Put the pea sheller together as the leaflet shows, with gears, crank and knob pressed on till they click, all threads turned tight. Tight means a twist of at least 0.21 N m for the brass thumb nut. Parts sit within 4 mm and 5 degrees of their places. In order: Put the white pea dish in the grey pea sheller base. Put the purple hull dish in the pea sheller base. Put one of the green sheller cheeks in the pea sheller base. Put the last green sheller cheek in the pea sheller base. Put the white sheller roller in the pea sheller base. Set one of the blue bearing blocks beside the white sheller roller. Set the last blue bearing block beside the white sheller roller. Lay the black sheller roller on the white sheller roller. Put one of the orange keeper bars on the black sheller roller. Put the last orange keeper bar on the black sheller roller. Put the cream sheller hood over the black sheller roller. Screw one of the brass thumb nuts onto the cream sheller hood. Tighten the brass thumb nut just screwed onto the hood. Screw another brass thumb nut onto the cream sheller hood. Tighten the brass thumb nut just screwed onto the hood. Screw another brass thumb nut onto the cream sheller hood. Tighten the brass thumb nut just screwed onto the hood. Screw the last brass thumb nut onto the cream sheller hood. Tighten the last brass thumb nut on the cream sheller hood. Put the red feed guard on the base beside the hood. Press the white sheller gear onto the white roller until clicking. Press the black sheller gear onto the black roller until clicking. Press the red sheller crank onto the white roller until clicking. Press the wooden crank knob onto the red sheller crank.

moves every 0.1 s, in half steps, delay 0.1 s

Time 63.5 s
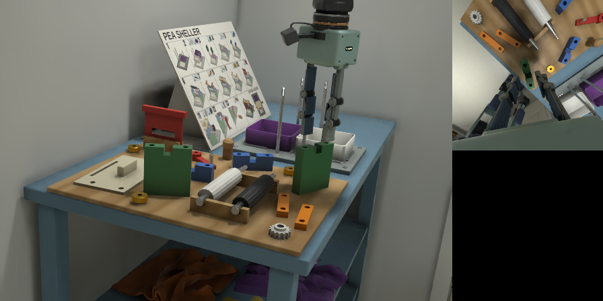C518 R548570494500600500438500578041e622458511

R501540499
R500540500
R500530500
R500518500
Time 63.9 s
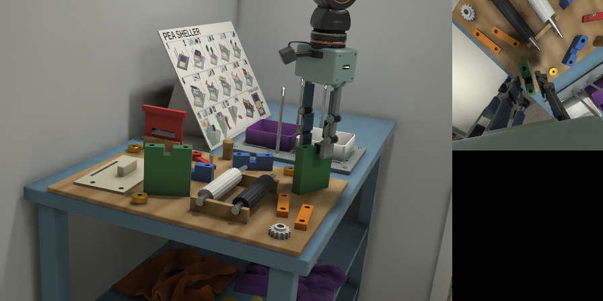C518 R548578494500600499438500578041e619461511

hold
hold
R500500500500500500460
hold
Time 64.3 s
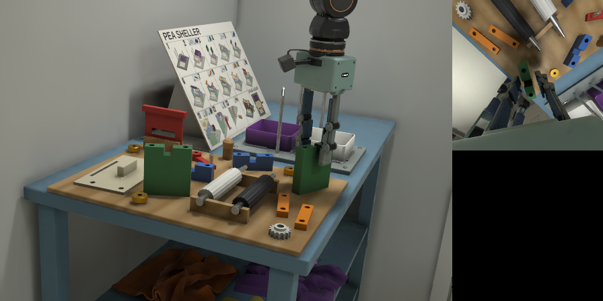C518 R548580494500600500438500578040e618461511

hold
hold
hold
hold
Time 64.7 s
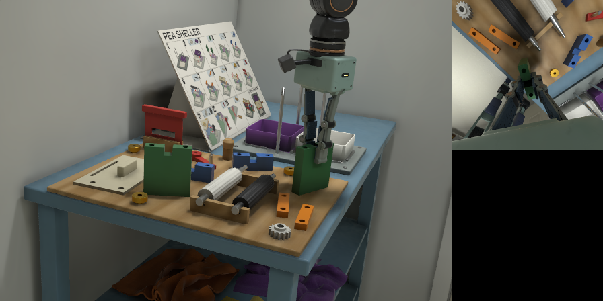C518 R548580494500600500438500578020e618461511

hold
hold
R500486500
R500470500
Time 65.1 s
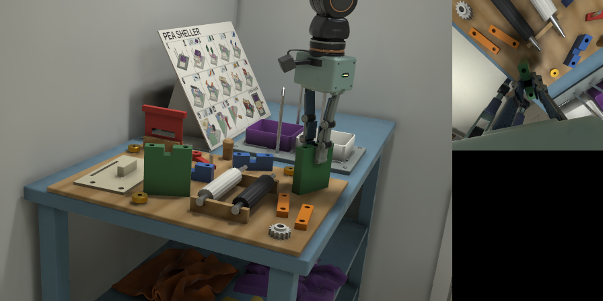C518 R548580494500600500438500578019e618461511

R500442500
R500416500
R500398500
R503392503
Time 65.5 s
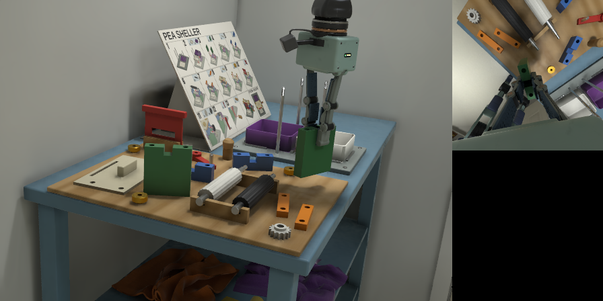C518 R548568494500600500438500578019e623457511

R502392517500506500500
R504394531500512500500
R508412557500520500500
R511436578500528500500
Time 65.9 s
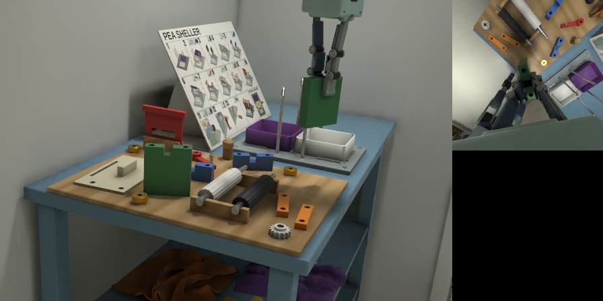C518 R549543499499600499442500582019e634450510

R512460597500536500500
R514480606500540500500
R514492611500542500500
R514496608500540500500
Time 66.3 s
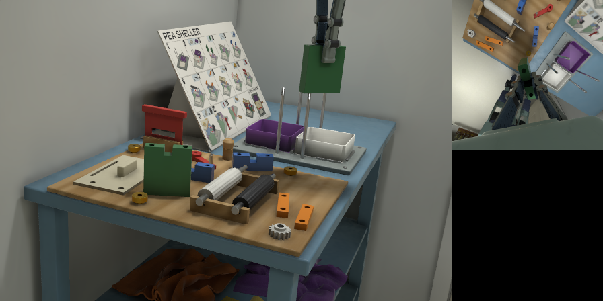C518 R551535520499600499467501594019e638449515

R514498608501540499500
R516498607501540499500
R515496610501540501500
R515496610501540501500
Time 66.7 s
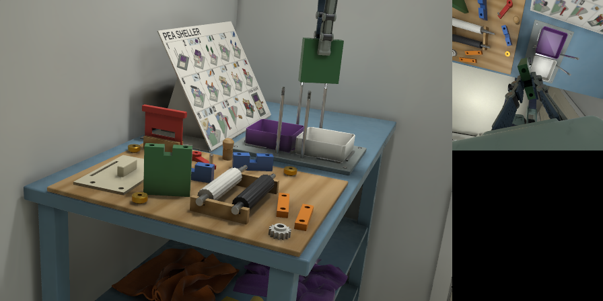C518 R554535544500600499497501600019e637450522

R514498608501540501500
R513498604500540500500
R514496590501534499500
R511498578503528500500
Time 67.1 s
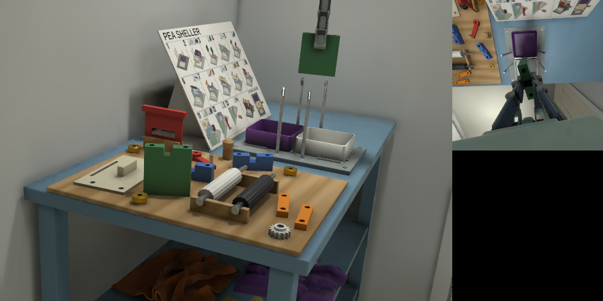C518 R557535565499600499524502597019e635454528

R508508557503522500500
R504518534500514500500
R502516514
R501510504
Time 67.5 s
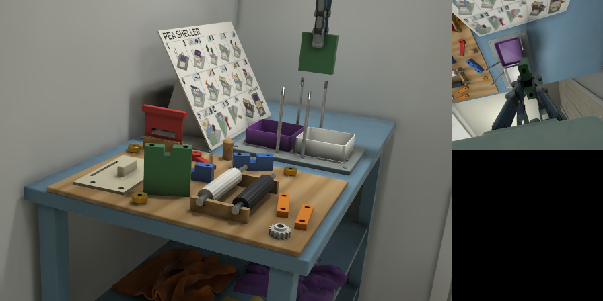C518 R559537578499600499541501591019e633458533

hold
hold
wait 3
R500500500
R499504499
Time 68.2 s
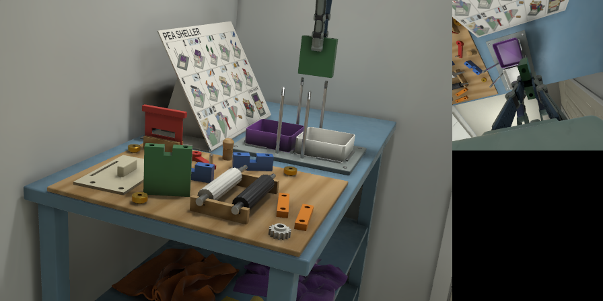C518 R559538579499600499541501591019e633458533

R499508499
R499510499
R500510500501502501500
R500508500
